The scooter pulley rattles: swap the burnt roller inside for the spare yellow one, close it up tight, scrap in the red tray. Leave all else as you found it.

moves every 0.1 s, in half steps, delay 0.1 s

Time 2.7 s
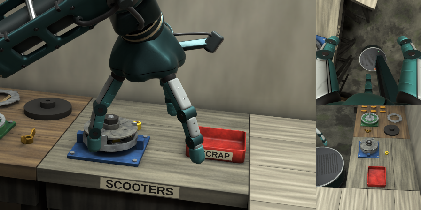C521 R504576417513599505467509406148t500416653i573542653m427542653e431549398

hold
R496502508502502490500t500506500i495497500m505497500
R493504518505504476500t500512500i490494500m510494500
R482512539511506464500i490494500m510494500
R473518563516510453500t500509500i491495500m509495500
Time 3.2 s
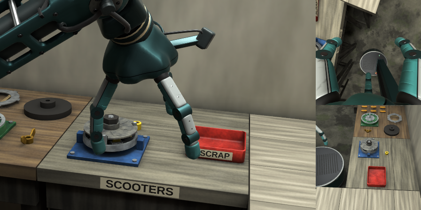C521 R504577420525597507467515407135t500424653i566538653m434538653e426551399

R467522585520514457500t500506500i491495500m509495500
R464526598525514467500t500505500i491495500m509495500
R466530605525514485500t500505500i491495500m509495500
R468532607524514505500t500507500i491495500m509495500
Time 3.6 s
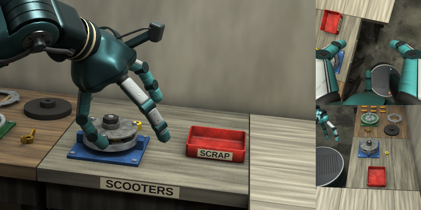C521 R497582438550585517465538414113t500433653i555532653m445532653e403559401

R470534607515514523500t500508500i490494500m510495500
R470534609504512540500t500508500i490494500m510494500
R474534603492512550500t500508500i490494500m510494500
R480534589480514557500t500508500i490494500m510494500
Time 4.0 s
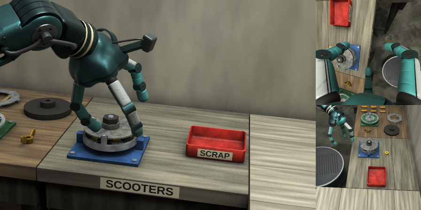C521 R490589461534592519449535421090t500442653i544525653m456526653e403558406

R487530567476512551500t500508500i490494500m510494500
R492524542478508539500t500508500i489494500m511494500
R495516520485504525500t500511500i489494500m511494500
R496506506t500512500i495497500m505497500
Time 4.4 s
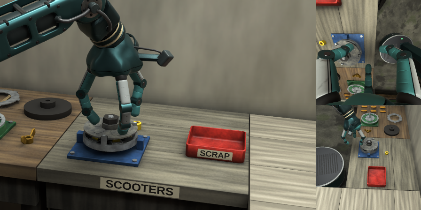C521 R487596474503600501436503423065t500451653i532519653m468519653e420551421

Rt500512500i495497500m505497500
R498498500500498500500t500513500
Rt500506498i490494497m511494497
R502500502500500500500t500501500i499499500m501499500
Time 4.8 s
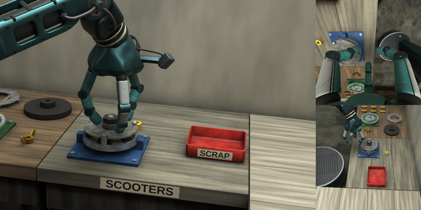C521 R486596474500600500437500423046t500467653i526515653m474515653e422549423

Rt500503499i497498499m503498499 B505500500
Rt500503501i504502501m496502501 B518500500
Rt500503500 B534500500
B545500500
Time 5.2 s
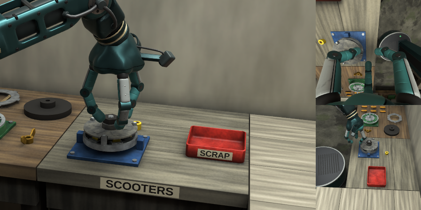C521 R487595477500600501436501423040t500470652i524514652m476514652e422549426

B547500500
B539500499
B523500499
hold
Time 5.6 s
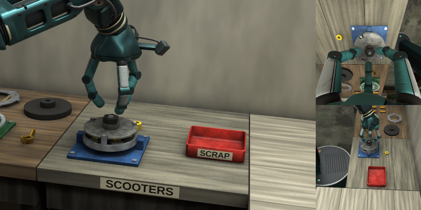C521 R485597498500600499436499423042t500470652i526515652m475515652e421549444

hold
hold
hold
hold
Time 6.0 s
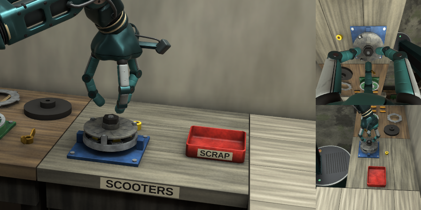C521 R485595495500600500436500423042t500470652i526515652m475515652e421549446

hold
hold
hold
hold
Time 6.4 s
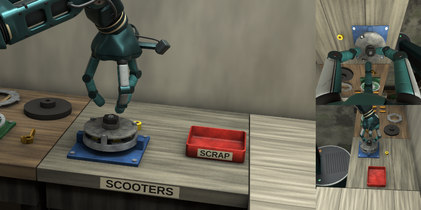C521 R485596497500600500436500423042t500470652i526515652m475515652e420549446

hold
hold
R500494502e500492500
R500482500e500482500
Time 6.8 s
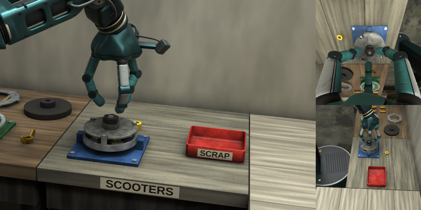C521 R485596497500600500436500423042t500470652i526515652m475515652e420549446

R500476498e500476500
R500484498e500484500
hold
hold
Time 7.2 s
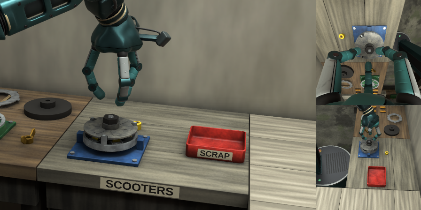C521 R485592497500600500436500423042t500470652i526515652m475515652e421545446

hold
hold
R492530492
R485558487
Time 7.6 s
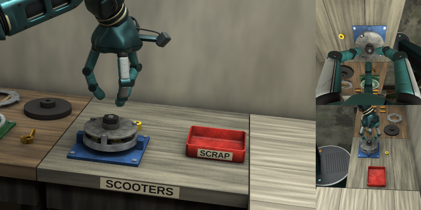C521 R485593497500600500436500423042t500470652i526515652m475515652e420546446

R488558488
R496536496
R500516500
hold
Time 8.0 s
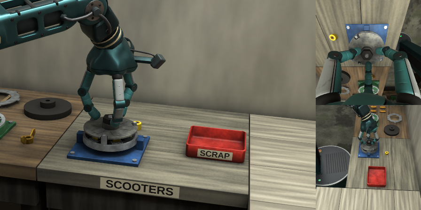C521 R483603495500600500436500423042t500470652i526515652m475515653e418547444

hold
hold
R498500502500496500500t500505500i495497500m504497500
R500500502500492500500t500511500i491495500
R500500502500490500500t500510500i496497500
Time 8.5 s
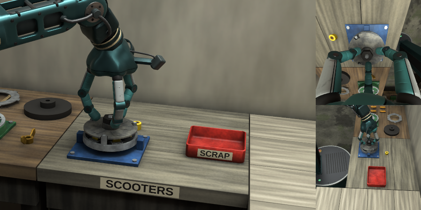C521 R483603495500600500437500422041t500471652i525515653m475514653e418547444

R500502502500490500500t500505500i495497500m505497500
R500502500500492500500t500498500i497498500
R498500498500492500500t500501500i499500500m502499500
R498500498500486500500t500509497i493496496m507496496
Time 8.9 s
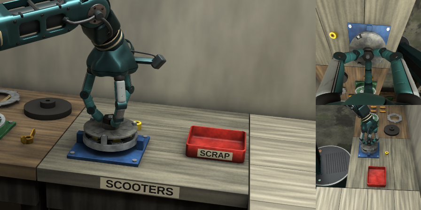C521 R483603495500600500443500418028t500478653i518511653m480511653e418547444

R500500500500478500500t500515494i487492492m514492492
R500500500500464502500i488493493m513493493
R500498498500450502500t500515494i487492493m514492493
R500498498500428500500t500517492i483490491m517490490
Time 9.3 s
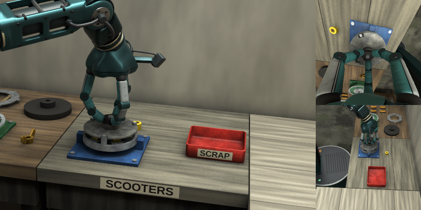C521 R483604495500600500457500410024t500479653i516509651m482510651e420546444

R500498498500410500500t500519491i481489489m520489489
R498498498500400500500t500521489i479488487m522487487
R498498498500398500500t500523488i477487485m524486485
R498498496498398500500t500524487i476486484
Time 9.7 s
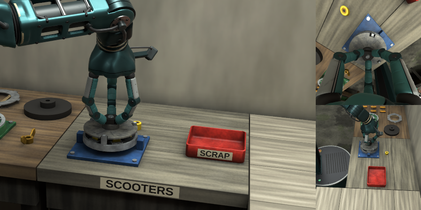C521 R483604496501600500516500401023t500479653i516509651m483510651e428541446

R498498496498400502500t500523488
R498498496498408502500
R498498496498420502500
R498498496498434500500
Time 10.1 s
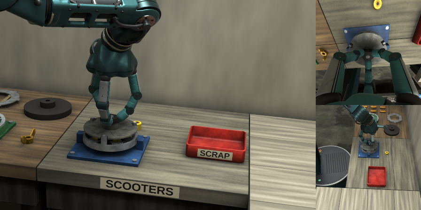C521 R484604496501600501577500436022t500479652i516509651m483510651e441529453

R498498494498462500500
hold
R498498494
R498498494498500500500
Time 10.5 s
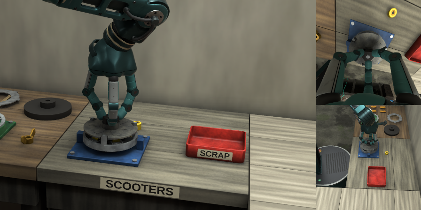C521 R483603496500600501593500463022t500479652i516509651m483510651e447520458

hold
hold
R498498498500500500500
hold
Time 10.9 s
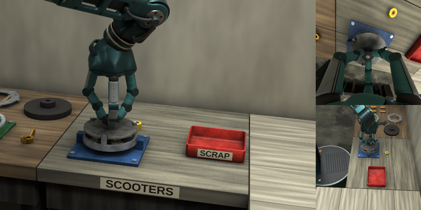C521 R483603496500600501593500463022t500479652i516509651m483510651e447520458

hold
hold
R498498500500500500500
hold
hold
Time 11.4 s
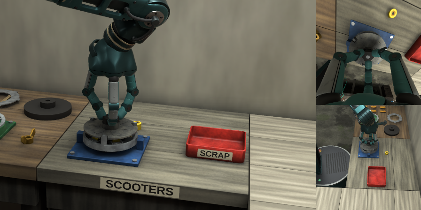C521 R483603496500600502593501463022t500480652i516509651m483510651e447519458

hold
R498498496498504500500t500520490i479488487m520489488
R498496494496510500500t500509497i491495496m509495496
R498496494496512500500t500499500i500500501m499500500
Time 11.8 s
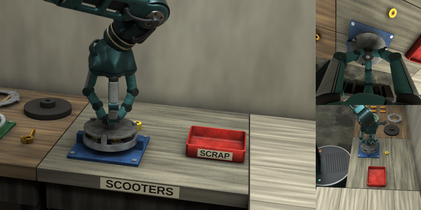C521 R483603496500600502592501462022t500479652i516509651m483510651e447520457

R498496494498510500500t500499500i501500500
R498496496498508500500t500498500i501501500m499501500
R498500496498510500500t500498500i501500499m498501500
R500500498500516500500t500496499i502501498m496502500
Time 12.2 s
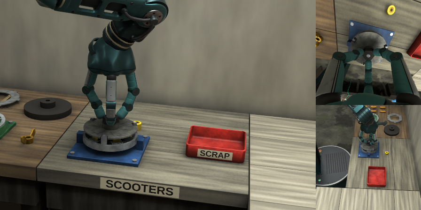C521 R483603496500600500590500455028t500477653i519511653m482511651e445523456

R500502498500522500500m498501500
R500500500500534500500
R500500500498550498500
R500500500494574494500i501501501m499501500
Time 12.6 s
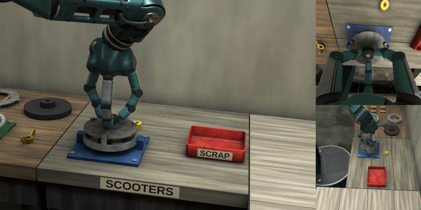C521 R483603495500600500578500438033t500473652i521512651m479512651e442528453

R498500502490596492500i502501502m498501501
R498500504486608493500t500500501
R500500502486602495500
R500500502492564496500
